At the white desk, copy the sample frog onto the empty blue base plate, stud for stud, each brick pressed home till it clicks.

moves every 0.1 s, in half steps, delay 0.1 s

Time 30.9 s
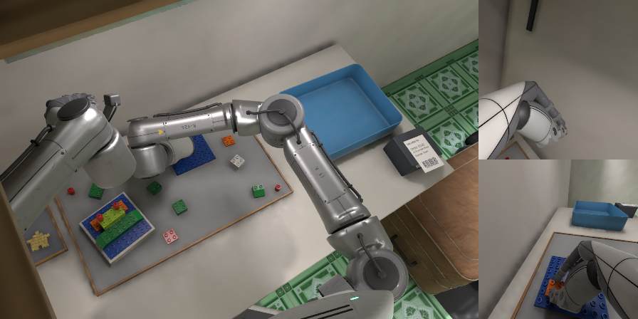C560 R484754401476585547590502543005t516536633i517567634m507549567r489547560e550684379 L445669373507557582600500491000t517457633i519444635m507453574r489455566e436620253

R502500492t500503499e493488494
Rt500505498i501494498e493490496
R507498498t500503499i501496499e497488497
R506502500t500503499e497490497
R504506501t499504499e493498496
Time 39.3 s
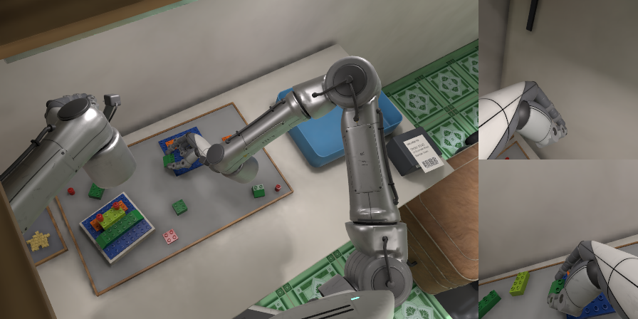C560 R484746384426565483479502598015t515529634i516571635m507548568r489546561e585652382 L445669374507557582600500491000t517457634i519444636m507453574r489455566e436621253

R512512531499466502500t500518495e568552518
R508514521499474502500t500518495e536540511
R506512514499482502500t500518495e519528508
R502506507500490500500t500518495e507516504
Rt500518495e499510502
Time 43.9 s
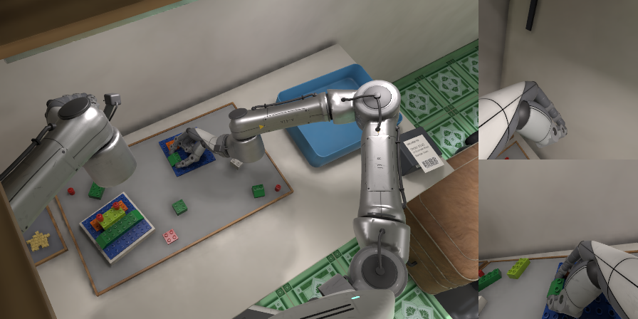C560 R487754389432564464453501588018t515526634i517572635m507548568r489546561e607679389 L445669374507557582600500491000t517457633i519444635m507453574r489455566e436620253

R492450498502492501500t499496500i500505500m500500501e487448494
R458446486502478499500t499494500i500508500m500499506r500498505e436418491
R432452478502468499500t499495500m500498508r500497507e388398483
R419462476502464499500t500498500m500498508r500497507e362398472
R422476475503462497500m499500506r500499506e357418462
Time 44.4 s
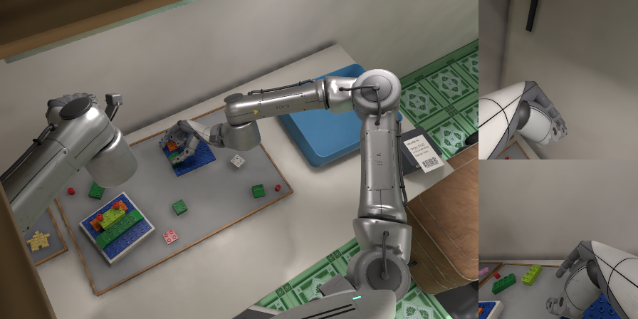C560 R480743387438564456442500582026t514521634i517579635m507547573r489544565e598664387 L445669374507557582600500491000t517457633i519444635m507453574r489455566e436620253

R423482477505462497500e361444456
R428490474505462497500m500501503
R428496474505464497500
R426500476505464497500m500500501
R422502475505462497500r500500501 Li500504499
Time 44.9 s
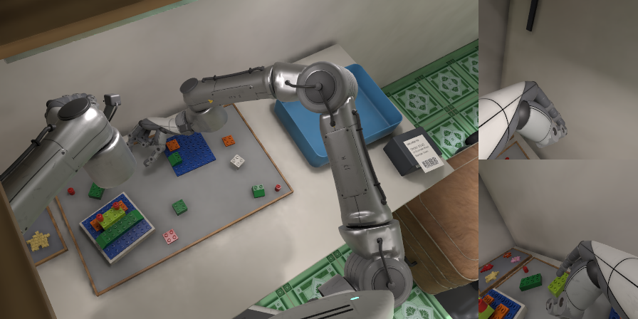C560 R461740381458568440418500557027t514521634i517581635m507547580r489543571e565651377 L445669374507557582600500491000t517457633i519444635m507453574r489455566e436620253

R423508473504464499500
R423514471502468499500
R435518474502474499500
R449520481502480499500 Li501503499
R470516487502488501500
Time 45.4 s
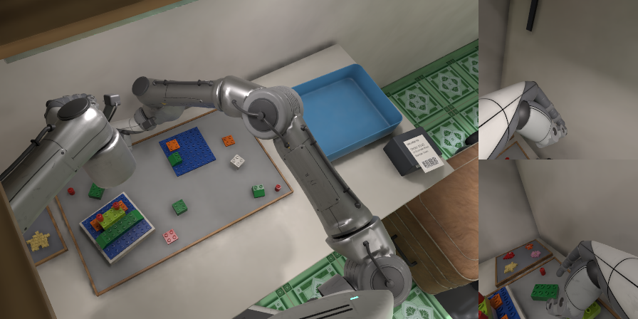C560 R442743374480570432404501528027t514521634i517581635m507547580r489543572e540662368 L445669374507557582600500491000t517457633i518444635m507453574r489455566e436620253

R488508492
hold
hold
hold
hold
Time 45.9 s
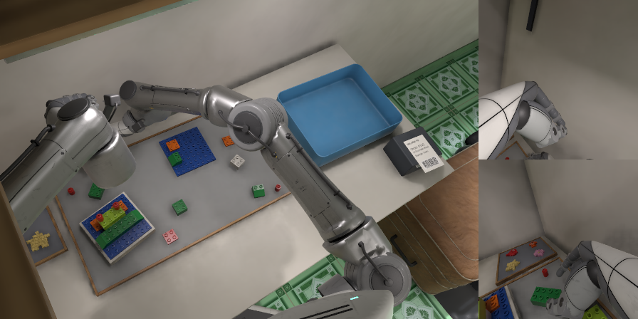C560 R438746373484571431403500523027t514521634i517581635m507547580r489543572e535668365 L445669373507557582600500491000t517457633i519444636m507453574r489455566e436620253

R502496501
hold
R504496501
hold
hold
hold
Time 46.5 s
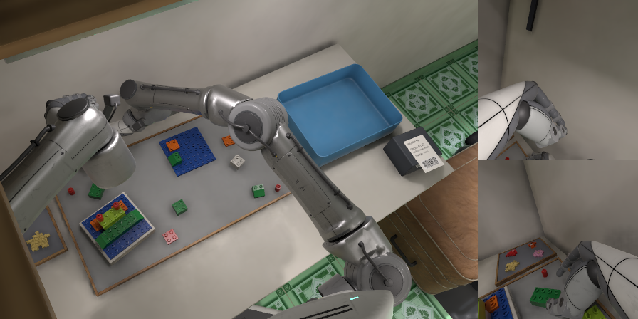C560 R438745373484571431403500523027t514521634i517581635m507547580r489543572e535668365 L445669373507557582600500491000t517457633i519444636m507453574r489455566e436620253

R500512485t500502500i499497500
R497524474t501504500i500496500
R495530467i500496500
R496526470t501503500i500496500
R499522475t501503500i500496500
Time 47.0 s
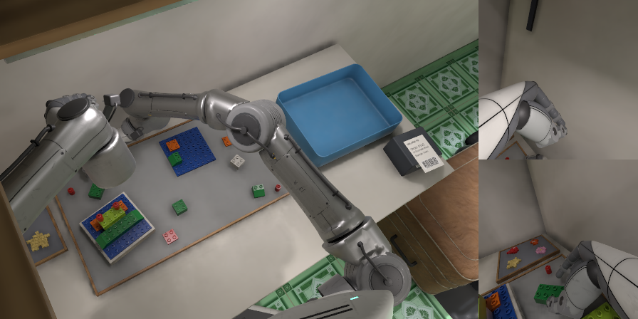C560 R437750368484571431403500523022t514524634i517577635m507547580r489543572e534669365 L445669373507557582600500491000t517457633i519444636m507453574r489455566e436620253

R499516481i500496500
R501508490t501502501
R501502496t500499500i499500500
Rt501508499i501491498m500500499r500501499
Rt500501500i500499500m500500501r500501500
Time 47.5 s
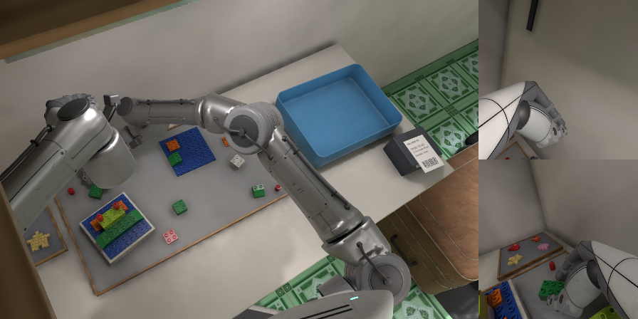C560 R436753365484571431403500523018t515527634i516574635m507547580r489543572e533671365 L445669373507557582600500491000t517457633i519444636m507453574r489455566e436620253

Rt500503500i500497500m500501500
Rt500504499i500497499m500500498r500500498
Rt500507498i500493498m500500496r500500497
Rt500505499i500495499r500500497
Rt500503500m500500497r500500497
Rt500503500i501497500m500500497r500500497
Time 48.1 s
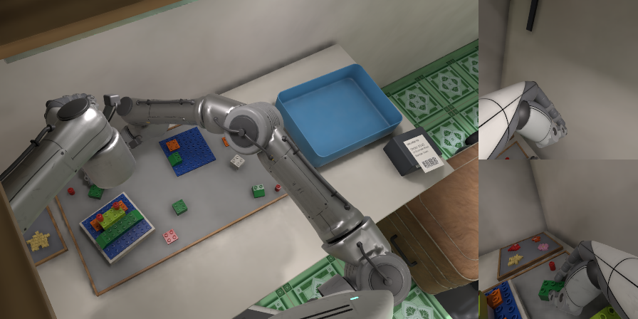C560 R436753365484571431403500523007t516534633i517567634m507547577r489544569e533671365 L445669373507557582600500491000t517457633i519444636m507453574r489455566e436620253

Rt500505499i501494499m500500497r500500497
R502496499t500507498i501493498m500500497r500500497
R502480499t500507498i501492497m500500497r500501497
R506462500t500506499i501493498m500500497r500501497
R527446508500508500500t500505499i501495499m500500497
